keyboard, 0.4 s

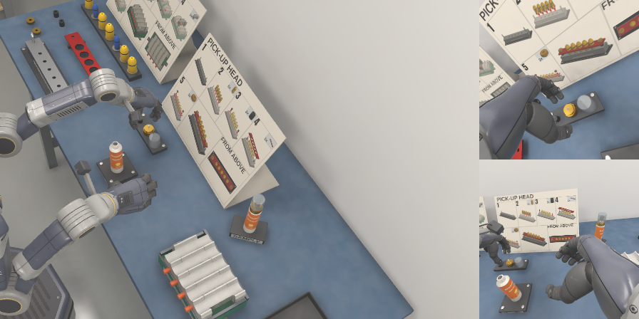R -102 1207 742, -8 72 69, 96 -11 24, 53, tips 15 14 124, 21 81 125, 4 81 125, -12 82 122, -27 84 109. L -94 1317 1022, -1 100 -1, -77 -1 -63, 49, tips 15 -15 124, 24 -79 125, 6 -79 126, -10 -40 65, -21 -39 59. Base. Camera 2268, 12 82 57, 99 -14 0

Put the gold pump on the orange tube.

R> a25 f40 w37 i10 e5 j3 L> d10 f18 w18 little 0 0 1
